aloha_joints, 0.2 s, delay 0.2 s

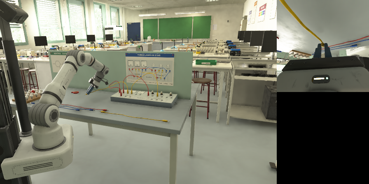R joints -56 47 70 31 86 35, 296 554 74, -62 2 -79, 15 -98 -14, 10. Torso joints 432. Base. Camera 260 -1012 525, 27 92 -29, 96 -29 -3
[-0.975, 0.822, 1.226, 0.548, 1.503, 0.618, 0.10, 0.432, 0.000, 0.000, 0.000]

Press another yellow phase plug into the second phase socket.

[-0.921, 0.681, 1.295, 0.375, 1.358, 0.346, 0.00, 0.432, 0.000, 0.000, 0.000]
